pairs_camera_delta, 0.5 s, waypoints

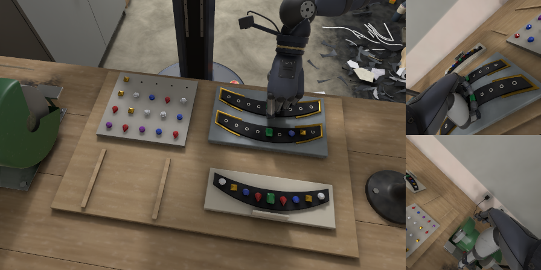R -326 -238 416, 0 50 87, 0 87 -50, 96, tips 15 -12 123, 21 106 124, 4 106 125, -13 107 122, -28 104 102. L 160 -63 675, -1 55 83, 16 -82 55, 8, tips 17 -31 105, 18 -63 108, 6 -45 63, -10 -43 56, -22 -42 51. Camera 585, 0 -50 -87

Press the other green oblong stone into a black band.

R: position x=+0 y=+2 z=-1 rotation rx=+0.1 ry=+0.0 rz=+0.0 | L: position x=+0 y=+0 z=-1 rotation rx=+0.5 ry=+0.1 rz=+0.0 grip=+5 thumb thumb_x=-1 thumb_y=+3 thumb_z=-1 index index_x=+0 index_y=-3 index_z=+0 middle middle_x=+0 middle_y=+1 middle_z=+1 ring ring_x=+0 ring_y=+0 ring_z=+0 little little_x=+0 little_y=+1 little_z=+0
